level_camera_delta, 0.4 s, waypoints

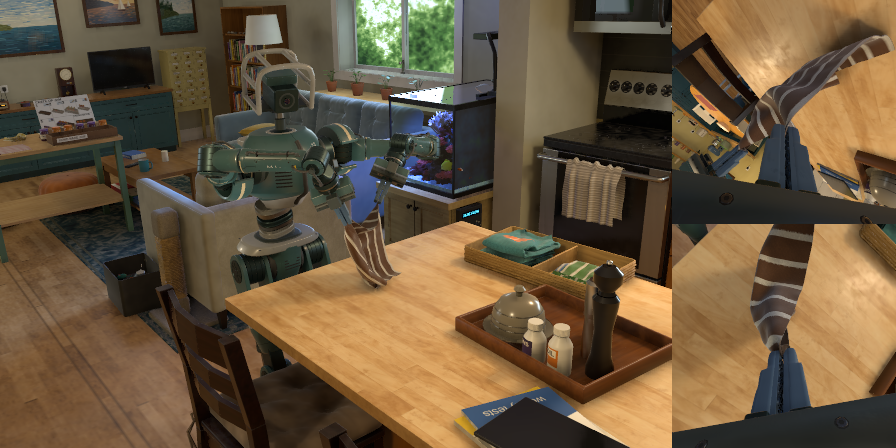R -1 600 1726, 34 89 32, 94 -34 -6, 2. L 101 609 1930, -40 66 -64, 90 40 -16, 2. Base. Camera 843, -2 33 94, 100 5 0

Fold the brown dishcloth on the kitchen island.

R486475513515526505503 L515471504497526486498 B500500500
